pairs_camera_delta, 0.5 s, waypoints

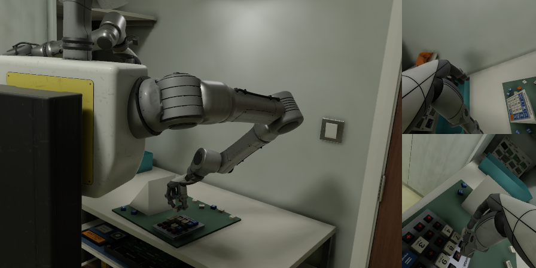R -89 272 1387, -6 98 21, -79 -18 59, 4, tips 17 36 122, 19 66 124, 7 48 70, -11 45 62. L -261 -181 1407, -7 98 20, -32 17 -93, 104, tips 9 10 133, 25 -112 135, 6 -113 135, -11 -113 131. Base. Camera 621, 7 -98 -20

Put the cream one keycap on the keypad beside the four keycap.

R: position x=-32 y=+11 z=-42 rotation rx=-1.2 ry=+8.0 rz=+1.9 grip=-4 thumb thumb_x=+0 thumb_y=+5 thumb_z=-2 index index_x=+0 index_y=-4 index_z=-2 middle middle_x=+0 middle_y=-1 middle_z=+0 ring ring_x=+0 ring_y=+0 ring_z=+0 | L: position x=-3 y=+0 z=+1 rotation rx=-0.1 ry=+0.0 rz=+0.0 | base forward=+0 left=+0 turn_left=+0.0
